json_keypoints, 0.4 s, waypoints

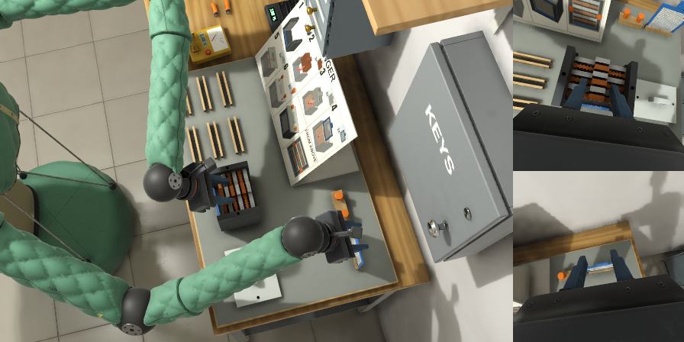R 1028 -385 169, 69 9 -72, 13 -99 0, 43. L 722 -222 131, 63 8 -77, 12 -99 0, 42. Camera 796 -669 1499, 1 34 -94, 99 -11 -3
{"right": {"points": [944.8, -395.7, 255.4, 1023.6, -353.6, 169.4, 1031.7, -415.9, 169.2]}, "left": {"points": [647.0, -231.5, 224.3, 726.2, -252.9, 131.4, 718.5, -191.3, 131.3]}}

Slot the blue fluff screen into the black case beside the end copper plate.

{"right": {"points": [944.9, -394.9, 243.1, 1023.8, -352.7, 157.2, 1031.9, -415.1, 157.0]}, "left": {"points": [642.9, -209.4, 278.5, 723.6, -244.2, 185.4, 712.5, -155.8, 185.4]}}
